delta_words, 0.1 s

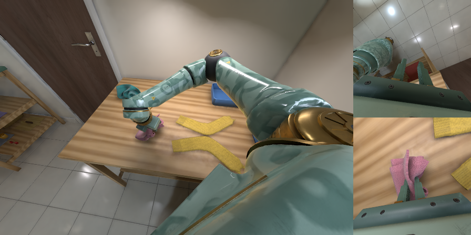R -120 453 337, 3 94 34, 92 11 -38, 12. L -485 319 -36, 0 100 2, -65 -1 76, 30. Base. Head -40 49. Camera 509, 0 75 66, 100 0 0

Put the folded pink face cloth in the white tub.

R left 16 up 47 away 9 tipaway 0 close 6 L right 0 B500500500 E501500
